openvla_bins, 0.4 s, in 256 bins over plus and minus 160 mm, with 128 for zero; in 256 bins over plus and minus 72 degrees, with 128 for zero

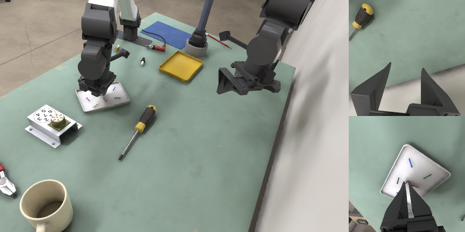R -235 -82 774, -29 69 66, 91 40 -2, 9. L 157 -74 649, -22 73 65, 90 -10 42, 75. Camera 555, 15 -68 -71

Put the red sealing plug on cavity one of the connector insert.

130 127 128 153 64 84 31 128 128 128 128 128 128 255
